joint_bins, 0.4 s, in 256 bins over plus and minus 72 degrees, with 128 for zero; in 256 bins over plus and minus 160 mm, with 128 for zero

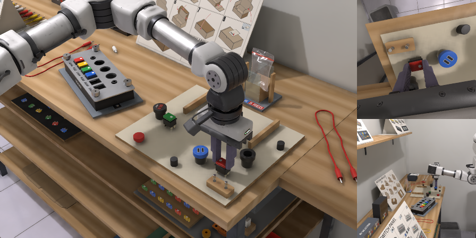R joints -3 100 96 101 82 83 -98, 586 -376 51, 0 1 -100, 0 100 1, 26. Torso joints 632. Base. Camera -36 -823 736, 59 54 -60, 66 -75 -4

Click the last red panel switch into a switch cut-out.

125 133 123 129 123 132 132 0 128 128 128 128
